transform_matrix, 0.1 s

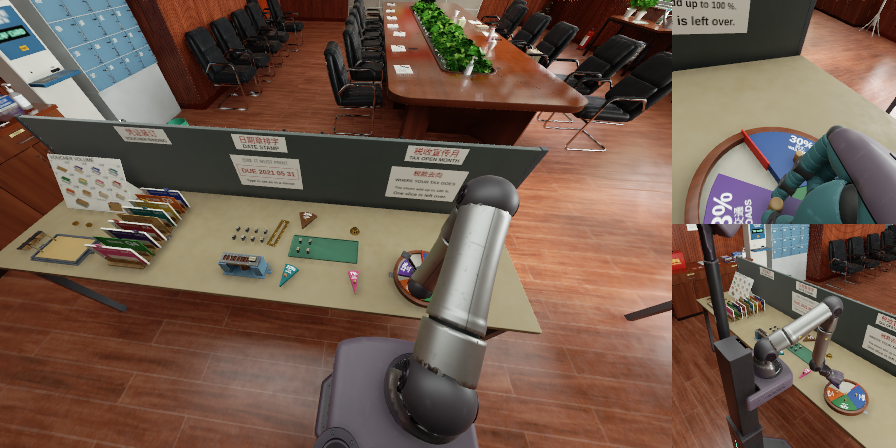R 489 -105 921, 37 17 -91, 57 -82 8, 3, tips 17 32 124, 16 54 126, 6 45 63, -10 43 56, -22 41 51. Base. Head 8 51. Camera 18 164 1756, 62 9 -78, 14 -99 0
matrix: 0.733 0.572 0.368 0.489 0.553 -0.816 0.167 -0.105 0.396 0.081 -0.915 0.921; gripper: 0.003; thumb: 0.017 0.032 0.124; index: 0.016 0.054 0.126; middle: 0.006 0.045 0.063; ring: -0.010 0.043 0.056; little: -0.022 0.041 0.051
base: 0.000 0.000 0.000
head: 0.139 0.890

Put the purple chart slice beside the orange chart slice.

matrix: 0.598 0.731 0.329 0.519 0.691 -0.678 0.251 -0.109 0.406 0.077 -0.911 0.911; gripper: 0.000; thumb: 0.018 0.046 0.120; index: 0.019 0.042 0.121; ring: -0.010 0.042 0.056; little: -0.021 0.041 0.051
head: 0.137 0.890
